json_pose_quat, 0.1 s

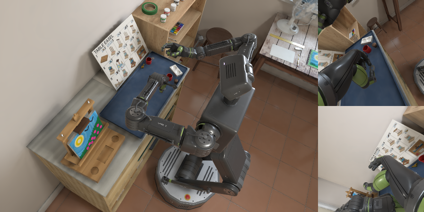R 445 -230 290, 25 94 23, 97 -25 -6, 51, tips 15 14 124, 23 79 125, 6 79 125, -10 40 66, -21 39 60. L 393 -131 77, -2 1 -100, -10 99 2, 7, tips 18 -31 107, 18 -62 108, 6 -44 68, -10 -42 60, -22 -40 55. Base. Camera 80 718 1276, 19 -51 -84, -87 -49 10
{"right": {"position": [0.445, -0.230, 0.290], "rotation": [0.495, -0.502, -0.361, -0.610], "gripper": 0.051, "thumb": [0.015, 0.014, 0.124], "index": [0.023, 0.079, 0.125], "middle": [0.006, 0.079, 0.125], "ring": [-0.010, 0.040, 0.066], "little": [-0.021, 0.039, 0.060]}, "left": {"position": [0.393, -0.131, 0.077], "rotation": [0.010, 0.052, -0.999, -0.007], "gripper": 0.007, "thumb": [0.018, -0.031, 0.107], "index": [0.018, -0.062, 0.108], "middle": [0.006, -0.044, 0.068], "ring": [-0.010, -0.042, 0.060], "little": [-0.022, -0.040, 0.055]}, "base": [0.000, 0.000, 0.000]}

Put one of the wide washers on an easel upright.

{"right": {"rotation": [0.495, -0.503, -0.361, -0.610], "thumb": [0.016, 0.014, 0.124]}, "left": {"position": [0.405, -0.090, 0.104], "rotation": [0.018, 0.084, -0.996, -0.015], "gripper": 0.004, "thumb": [0.018, -0.032, 0.106], "index": [0.019, -0.058, 0.106], "middle": [0.006, -0.043, 0.068], "ring": [-0.011, -0.042, 0.060], "little": [-0.021, -0.040, 0.055]}}
